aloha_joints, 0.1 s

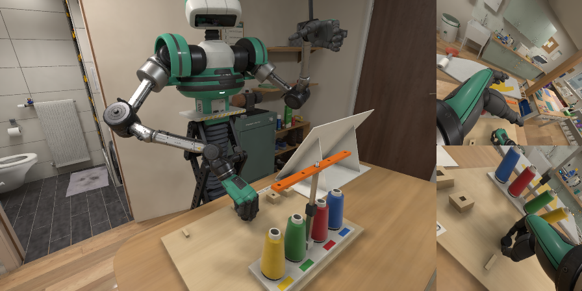R joints 21 51 -51 103 28 -46 36, 446 -198 30, -1 0 -100, 96 27 0, 12, tips 15 26 124, 16 63 125, 6 43 71, -10 40 63, -21 39 58. L joints 41 26 -17 127 49 -73 91, 468 25 531, 16 -94 -29, -98 -18 4, 96, tips 15 12 123, 21 -106 124, 4 -106 125, -13 -107 122, -28 -104 102. Torso joints 428. Base. Camera 842 -545 464, -78 51 -36, 56 83 -5
[0.719, 0.450, -0.290, 2.210, 0.863, -1.266, 1.585, 1.00, 0.015, 0.012, 0.123, 0.021, -0.106, 0.124, 0.004, -0.106, 0.125, -0.013, -0.107, 0.122, -0.028, -0.104, 0.102, 0.362, 0.897, -0.891, 1.798, 0.481, -0.802, 0.632, 0.12, 0.015, 0.026, 0.124, 0.016, 0.063, 0.125, 0.006, 0.043, 0.071, -0.010, 0.040, 0.063, -0.021, 0.039, 0.058, 0.428, 0.000, 0.000, 0.000]

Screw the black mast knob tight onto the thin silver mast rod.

[0.719, 0.451, -0.290, 2.210, 0.863, -1.266, 1.585, 1.00, 0.015, 0.012, 0.123, 0.021, -0.106, 0.124, 0.004, -0.106, 0.125, -0.013, -0.107, 0.122, -0.028, -0.104, 0.102, 0.362, 0.897, -0.891, 1.798, 0.482, -0.802, 0.631, 0.00, 0.016, 0.041, 0.120, 0.017, 0.049, 0.121, 0.006, 0.043, 0.068, -0.010, 0.040, 0.060, -0.020, 0.039, 0.056, 0.428, 0.000, 0.000, 0.000]
